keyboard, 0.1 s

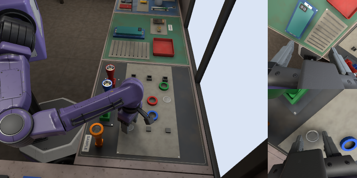R 13 694 414, 0 100 0, 54 0 84, 52. L 5 492 1020, 0 100 0, 35 0 -94, 94. Base. Camera 722, 3 75 66, 100 -4 0

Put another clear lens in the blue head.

R> f1
